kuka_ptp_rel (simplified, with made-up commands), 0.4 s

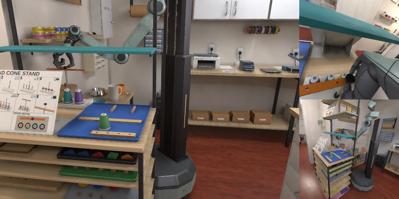R joints 27 32 93 31 -98 -19, 680 -151 1076, -5 24 -97, 99 16 -1, 18, tips 22 30 129, 23 82 130, 8 52 87, -13 49 78. Torso joints 741. Base. Camera 1096 1293 1327, -57 -76 -31, -80 60 0

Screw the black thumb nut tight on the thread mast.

PTP_REL {A1 0.80, A2 6.45, A3 -11.99, A4 7.38, A5 -6.08, A6 -17.84}
GRIP(10.7)
SET_thumb({thumb_x -0.1, thumb_y 4.8, thumb_z 0.0})
SET_index({index_x 1.2, index_y -5.1, index_z 0.0})
SET_middle({middle_x 0.0, middle_y 0.2, middle_z 1.0})
SET_ring({ring_x 0.0, ring_y -0.9, ring_z 0.9})
